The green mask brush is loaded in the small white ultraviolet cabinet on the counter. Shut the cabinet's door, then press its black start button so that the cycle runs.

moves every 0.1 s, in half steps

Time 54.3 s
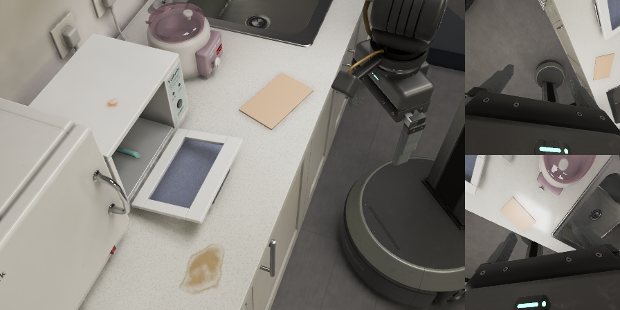C552 R497653497500600500462500593110e539576544 L547640372500600500463500593110e611570374

L500500500500500500460
L495512507501504504460
L486530520503508509460
L474552534505512517500
L463572549506518525460
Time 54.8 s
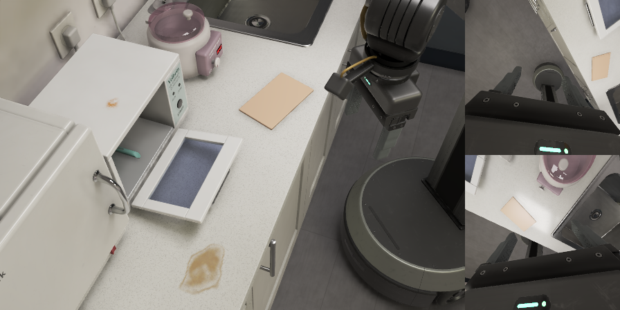C552 R497653497500600500462500593110e538576544 L544648377492600502469495595074e612573369

L455586559507522532460
L453588563508524534460e496558451
L452588565508522534460
L452588565506522534462
L450590565504522535500
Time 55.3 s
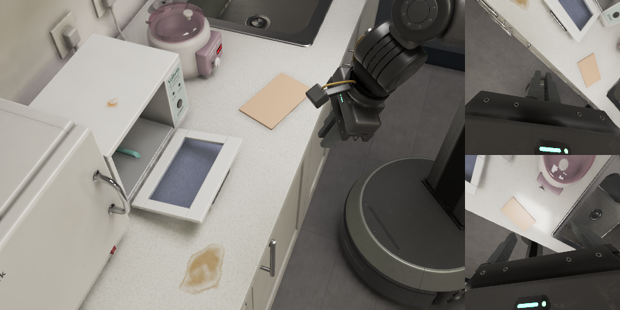C552 R497653497500600500462500593110e539576544 L532670392466594511491485598002e610588357

L449590560504522535500
L449592560504522537500e466578484
L450590558502520537500e465580490
L447592560500520536500e462590496
L448590558500520536500e462602500
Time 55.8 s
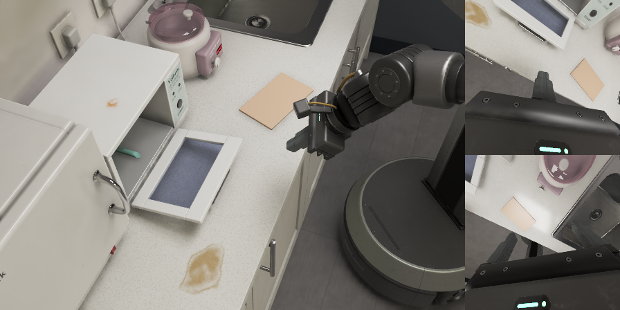C552 R497653497500600500462500593110e538576544 L520690406445581520511483598000e601608354

L444590553500520536500e465604504
L443586549498518536500
L449576540497514532500
L459556527498510526500
L475532514497508516500
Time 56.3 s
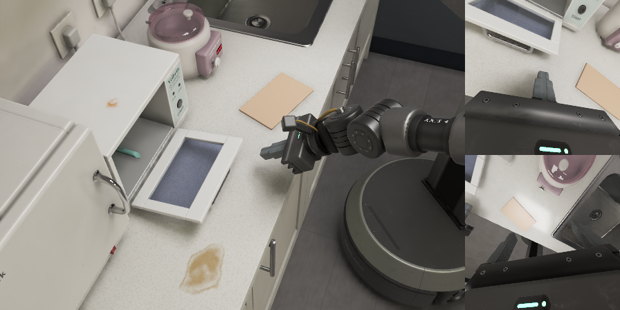C552 R497653497500600500462500593110e539576544 L507710417428563528529491595000e593631357

L489514506499504508500
hold
L500500500
hold
L496502501
L481508507
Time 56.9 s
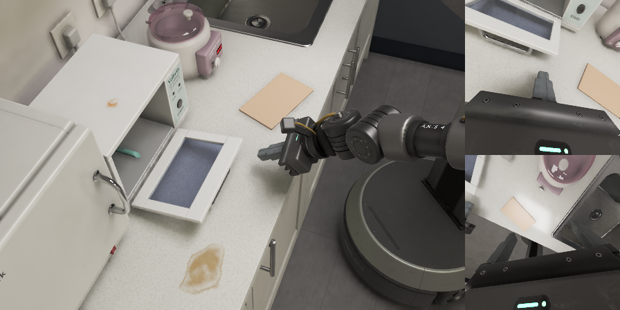C552 R497653497500600500462500593110e538576544 L506711418427562529530492595000e593635357

L465514514
L454516521e469512537
L452514520
L454504519
L463490516
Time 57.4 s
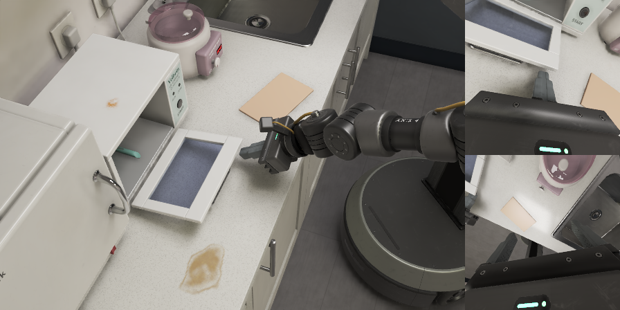C552 R497653497500600500462500593110e539576544 L496715422427562529530491595000e586638366

L472472511
L478460508
L478452510e490468512
L476448512500500502500e492466513
L467436513503500509500e492470511
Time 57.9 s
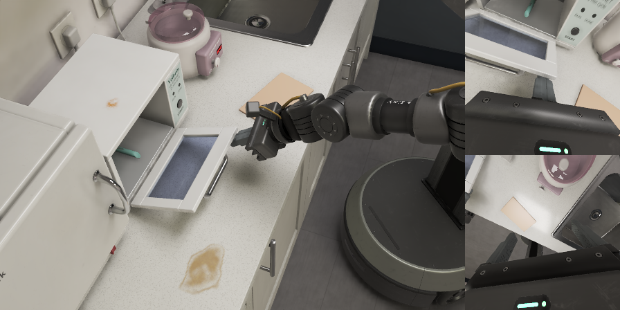C552 R497653497500600500462500593110e538576544 L489705424427562529530492595000e583632369

L459430515504500513500e492478513
L448428520505502517500e488482520
L439432526507502519500
L430442529507502519500
L426452532507500519500
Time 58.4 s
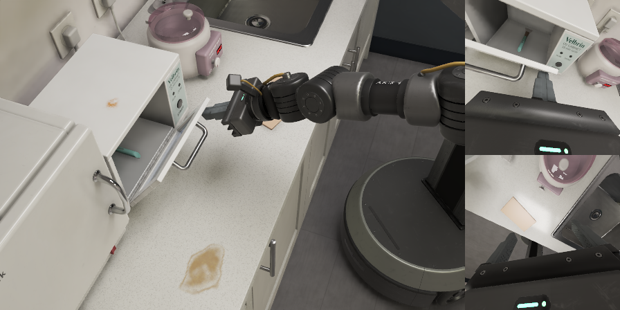C552 R497653497500600500462500593110e539576544 L477690429420551532532491594000e580629375

R500500502 L430468529504500515500
L439482524502500511500
L452488520
L465494514
L474496510
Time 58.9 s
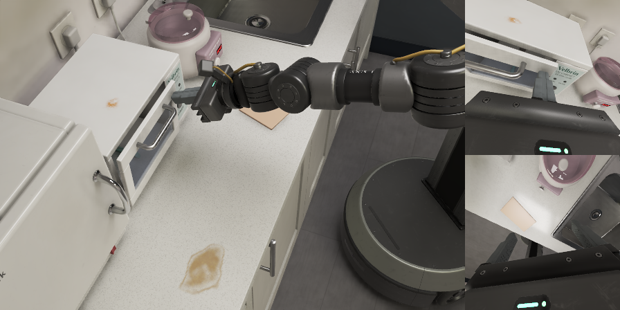C552 R497653497500600500462500593110e539576544 L461684436416542534533492594000e574634387

L481500507
L489500504
hold
hold
hold
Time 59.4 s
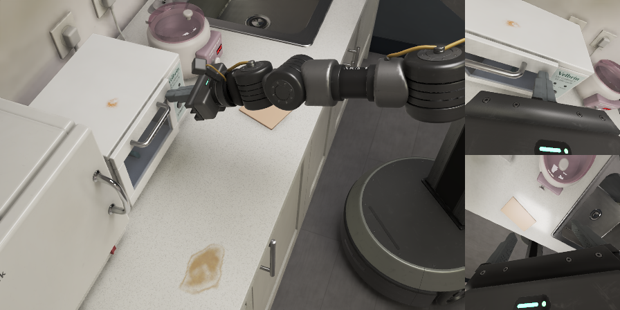C552 R497653497500600500462500593110e539576544 L459683437416542533533492594000e573635391

L516508501e507494483
L534518502e512496467
L548538506e514504464
L550554515
L540566525
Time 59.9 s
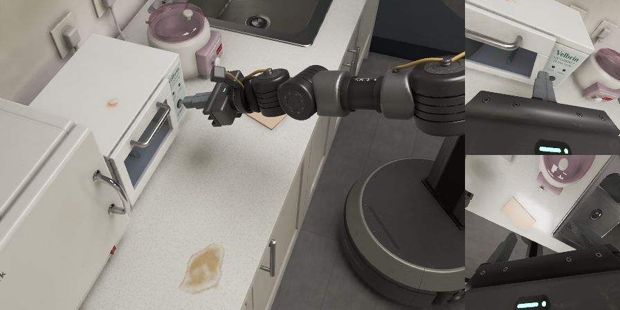C552 R497653497500600500462500593110e538576544 L468692439416542533533492594000e575636385

L527570535
L505568543
L488558545e487544551
L476538536e484532558
L467518525
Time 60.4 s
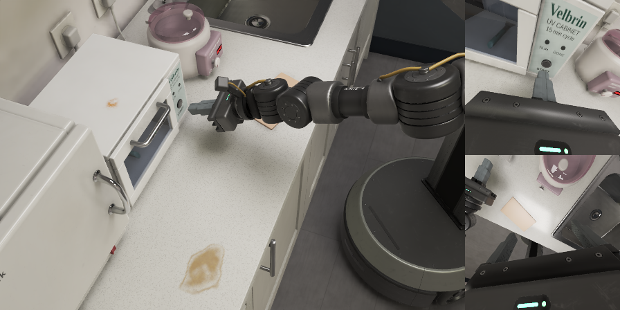C552 R497653497500600500462500593110e539576544 L467705448416542533533492594000e573648393

L469506515
L476502512
L480498509
L483498507
hold
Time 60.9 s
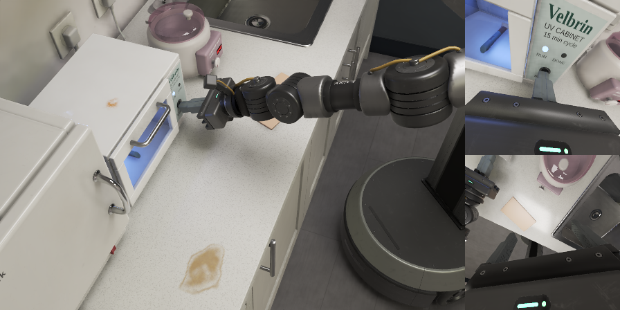C552 R497653497500600500462500593110e538576544 L461706450416543533533492594000e572651402

hold
hold
R496502501
hold
L500498500
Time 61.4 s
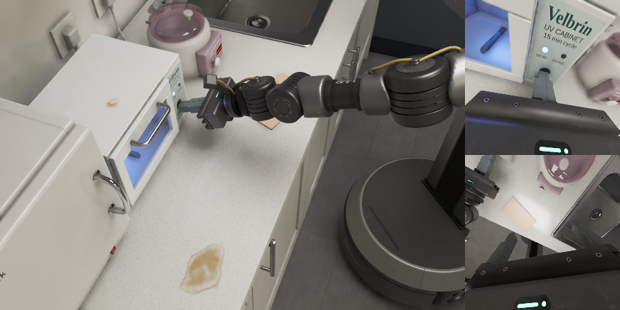C552 R497652497500600500462500593110e538576544 L461706450416543533533492594000e572651402

L515496494
R498502502 L535492484500500500540
L557482477500500500540e515462425
L568472471500500500540
L572464472502500500540
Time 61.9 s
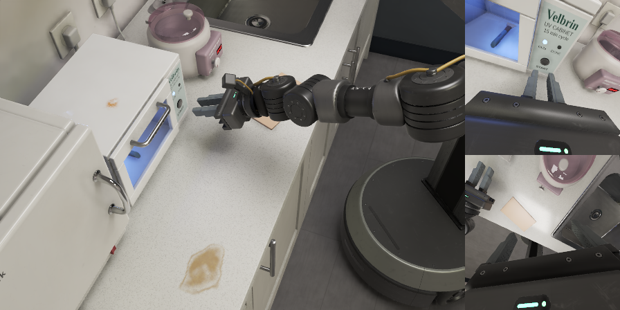C552 R497653497500600500462500593110e538576544 L473702446416542533533492594026e574644389

L565458474502500500540
L557454477500502500540
L548456482500502500540e523456451
L537462484500500500540
L524474490500500500533
